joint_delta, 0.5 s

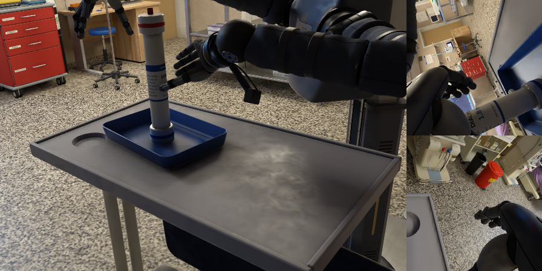R joints 111 3 -80 64 -108 90 -121, 624 50 1157, 0 0 -100, 100 0 0, 96, tips 15 -12 123, 21 106 124, 4 106 125, -13 107 122, -28 104 102. L joints -24 93 33 125 138 -40 -120, 466 228 1073, 82 -34 -46, 41 91 6, 79, tips 15 0 124, 21 -93 126, 4 -93 126, -12 -94 122, -27 -95 107. Torso joints 630. Camera 473 1085 1329, -7 -91 -41, -99 9 -5

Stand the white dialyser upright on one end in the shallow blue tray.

R501499500498500500499500 L539324642560402296653499t500500500i500500500m500500500r500500500l500500500 T499
